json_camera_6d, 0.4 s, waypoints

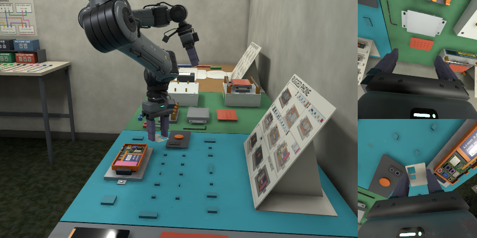R -71 55 1120, 0 95 31, -74 20 -64, 45. L 70 -248 1408, 34 90 27, 8 -31 95, 94. Base. Camera 458, 1 -95 -31
{"right": {"position": [-0.071, 0.055, 1.120], "rotation": [0.667, 0.229, -0.709, -0.745, 0.204, -0.635], "gripper": 0.045}, "left": {"position": [0.070, -0.248, 1.408], "rotation": [-0.938, 0.299, 0.175, 0.078, -0.309, 0.948], "gripper": 0.094}, "base": [0.000, 0.000, 0.000]}

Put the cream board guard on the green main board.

{"right": {"position": [-0.132, 0.071, 1.071], "rotation": [0.974, 0.075, -0.213, -0.226, 0.301, -0.926], "gripper": 0.038}, "left": {"position": [0.070, -0.248, 1.409], "rotation": [-0.938, 0.298, 0.174, 0.078, -0.308, 0.948], "gripper": 0.094}, "base": [0.000, 0.000, 0.000]}
